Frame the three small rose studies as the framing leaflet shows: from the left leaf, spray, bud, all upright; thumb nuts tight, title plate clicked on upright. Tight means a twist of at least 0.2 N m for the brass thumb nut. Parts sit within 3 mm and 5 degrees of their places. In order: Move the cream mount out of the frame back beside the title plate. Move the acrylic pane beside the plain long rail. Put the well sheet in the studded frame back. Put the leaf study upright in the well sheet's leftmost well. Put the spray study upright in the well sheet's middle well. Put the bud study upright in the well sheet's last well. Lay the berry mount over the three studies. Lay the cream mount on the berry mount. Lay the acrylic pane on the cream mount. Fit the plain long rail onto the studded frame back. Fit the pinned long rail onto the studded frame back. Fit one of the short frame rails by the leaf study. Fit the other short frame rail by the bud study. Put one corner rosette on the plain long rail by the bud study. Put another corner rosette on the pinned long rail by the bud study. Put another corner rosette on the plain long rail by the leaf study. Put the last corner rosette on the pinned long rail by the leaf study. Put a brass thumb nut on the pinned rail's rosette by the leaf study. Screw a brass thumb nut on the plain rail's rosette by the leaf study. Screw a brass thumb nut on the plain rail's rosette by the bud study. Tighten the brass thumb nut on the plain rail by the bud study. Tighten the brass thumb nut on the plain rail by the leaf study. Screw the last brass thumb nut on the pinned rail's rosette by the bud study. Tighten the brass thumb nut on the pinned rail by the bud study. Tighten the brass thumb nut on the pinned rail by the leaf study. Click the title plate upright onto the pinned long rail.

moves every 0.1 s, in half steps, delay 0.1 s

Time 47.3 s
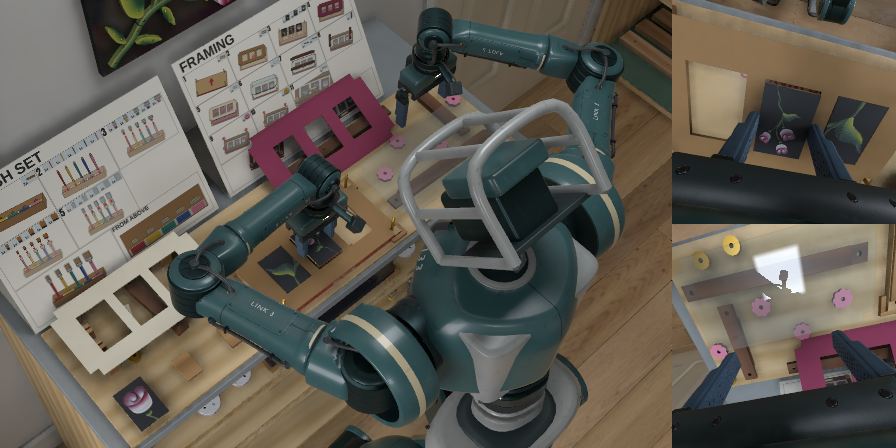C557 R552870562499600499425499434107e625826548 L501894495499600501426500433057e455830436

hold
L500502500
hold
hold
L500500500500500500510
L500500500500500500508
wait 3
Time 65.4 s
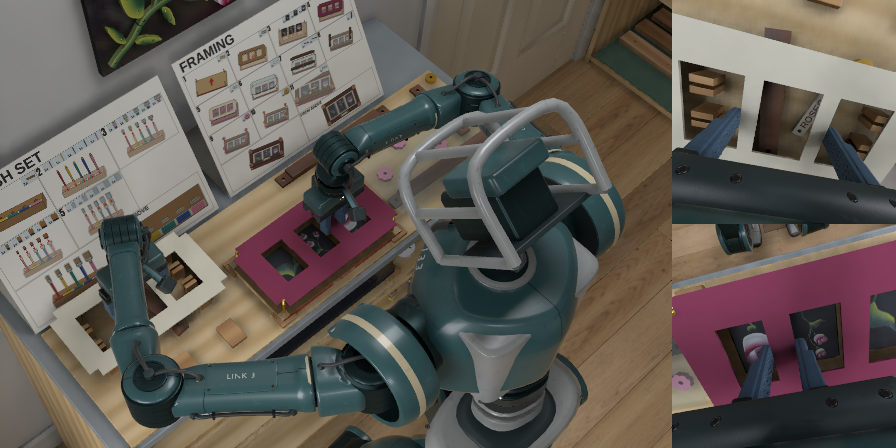C557 R508886502501600498425499433027e572838541 L422891462500600500426500433096e444827390

R500504497
R500502494
R501502496
R501504499
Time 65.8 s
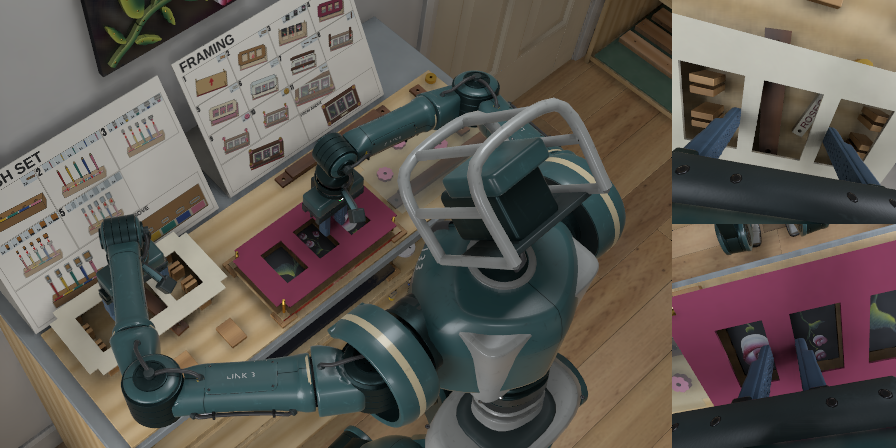C557 R508887502500600498425499434027e571838541 L422891462500600500426500433096e444827390

R500504500
R499504501
R497504503
R499506501
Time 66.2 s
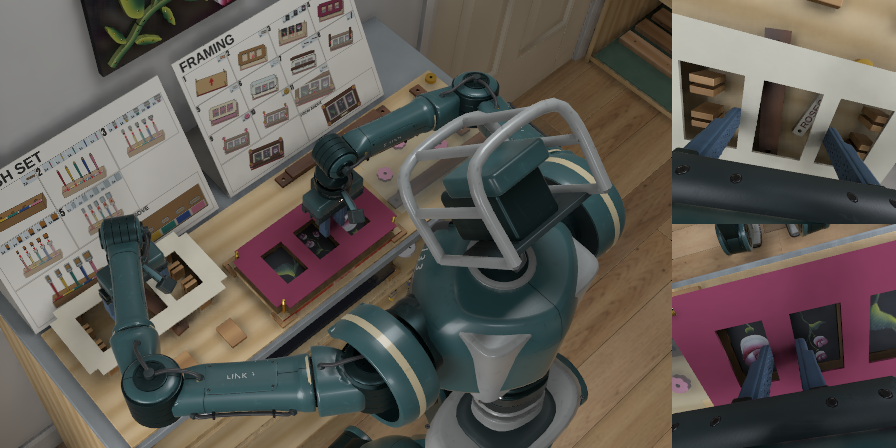C557 R508888502501600498425499433027e571839541 L422891462500600500426500433096e444827390

R500504500500500503500
R503502500500498506500
hold
hold
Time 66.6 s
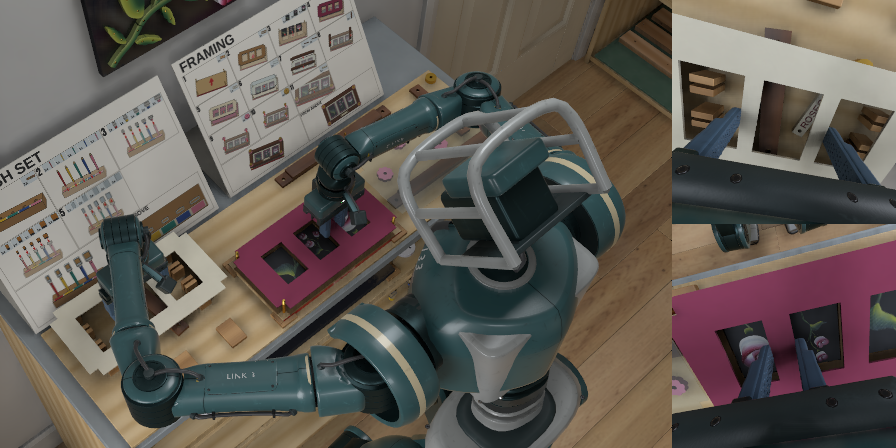C557 R508888502498600498426497433027e573839541 L422891462500600500426500433096e444827390

hold
R499514499
R499526499
R500524500
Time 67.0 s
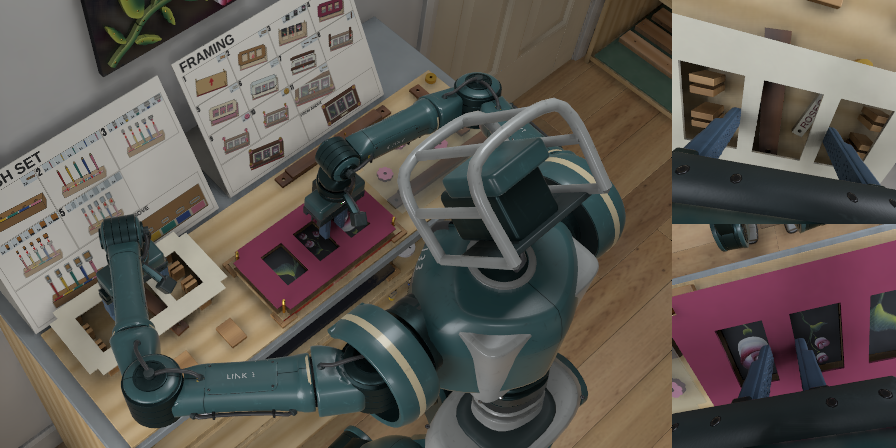C557 R508891502498600498426497433027e573841541 L422891462500600500426500433096e444827390

R500514500
hold
hold
hold
